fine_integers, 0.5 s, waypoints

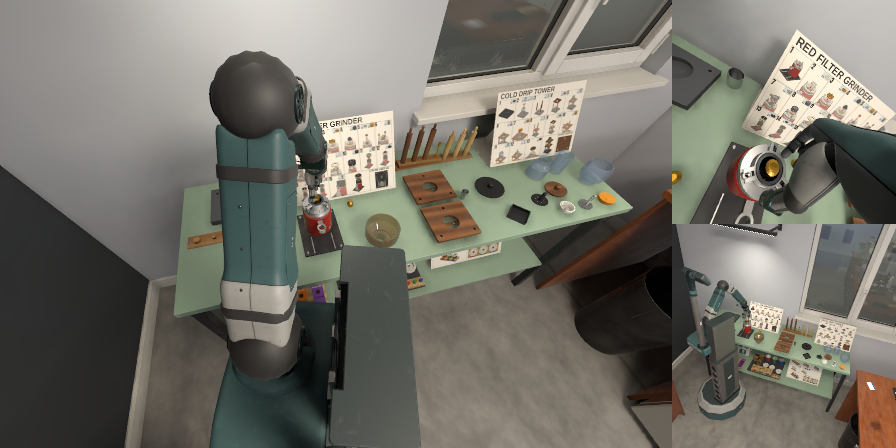R 57 -492 199, 1 25 -97, -3 -97 -25, 35, tips 15 12 124, 15 81 125, 7 43 74. Base. Head -86 54. Camera -55 100 861, 4 -58 -81, -100 -7 0
5656,-49183,19853,-28901,505,-48,3462,1494,1238,12448,1519,8060,12541,654,4340,7377,0,0,0,-14991,9485

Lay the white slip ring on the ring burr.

5646,-49214,22842,-28902,504,-49,3476,1506,1230,12449,1517,7994,12556,655,4341,7388,2,-1,-2,-14984,9485
